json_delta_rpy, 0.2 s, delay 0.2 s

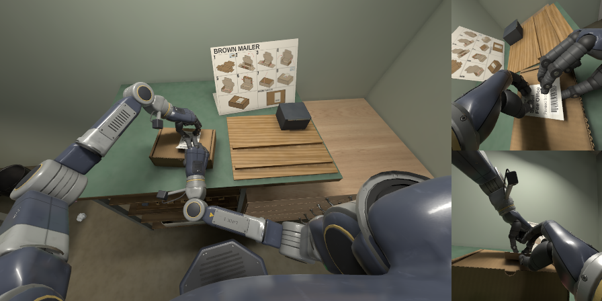R 501 24 925, 93 13 -36, 38 -41 83, 25, tips 13 24 124, 23 64 126, 6 64 125, -10 41 64, -21 40 58. L 570 10 903, -3 -1 -100, -13 99 -1, 16, tips 16 -34 122, 23 -66 124, 6 -65 123, -10 -41 59, -21 -41 54. Base. Head -14 54. Camera 100 -19 1420, 56 -14 -81, -25 -97 0

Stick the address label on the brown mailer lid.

{"right": {"position": {"x": -6.5, "y": -0.2, "z": 0.4}, "grip": 0.24, "thumb": {"thumb_x": 0.7, "thumb_y": 1.3, "thumb_z": 0.9}}, "left": {"grip": 0.30, "index": {"index_x": 0.6, "index_y": -1.0, "index_z": 0.4}, "ring": {"ring_x": 0.0, "ring_y": 0.1, "ring_z": 1.0}, "little": {"little_x": -0.1, "little_y": 0.5, "little_z": 1.0}}}
